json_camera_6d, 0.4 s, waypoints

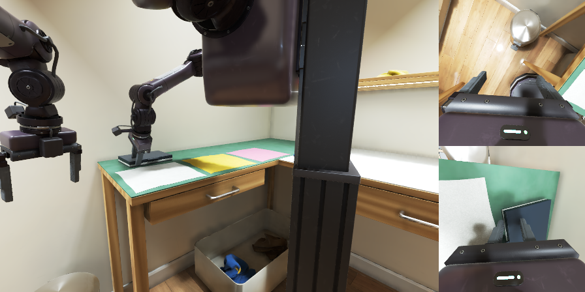R -346 54 837, -35 78 52, -59 -61 53, 35. L -382 85 440, -16 96 25, 44 -15 88, 110. Base. Camera 1031, 0 -99 -17
{"right": {"position": [-0.346, 0.054, 0.837], "rotation": [-0.729, 0.120, -0.673, -0.588, -0.613, 0.527], "gripper": 0.035}, "left": {"position": [-0.382, 0.085, 0.440], "rotation": [-0.884, -0.249, 0.395, 0.439, -0.155, 0.885], "gripper": 0.110}, "base": [0.000, 0.000, 0.000]}

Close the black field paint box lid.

{"right": {"position": [-0.344, 0.059, 0.837], "rotation": [-0.730, 0.119, -0.673, -0.632, -0.494, 0.597], "gripper": 0.035}, "left": {"position": [-0.381, 0.084, 0.440], "rotation": [-0.884, -0.249, 0.395, 0.439, -0.153, 0.885], "gripper": 0.110}, "base": [0.000, 0.000, 0.000]}
